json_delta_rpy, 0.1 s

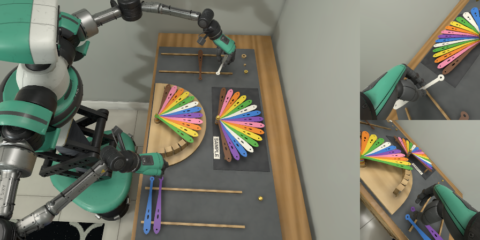R 446 -244 898, -1 1 -100, 96 28 0, 19, tips 15 30 125, 24 63 125, 6 64 125, -10 40 66, -21 39 59. L 715 266 909, 1 0 -100, -94 35 -1, 6, tips 15 -33 126, 24 -53 126, 6 -55 127, -10 -41 61, -21 -40 55. Base. Camera 557 -574 1768, -3 52 -85, 100 4 -1

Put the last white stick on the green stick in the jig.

{"right": {"position": {"x": -3.7, "y": -19.6, "z": -13.9}, "rotation": {"roll": -0.1, "pitch": -0.1, "yaw": -3.7}}, "left": {"position": {"x": -14.1, "y": -19.1, "z": 0.2}, "rotation": {"roll": 0.1, "pitch": 0.1, "yaw": -6.9}, "grip": 0.00}}
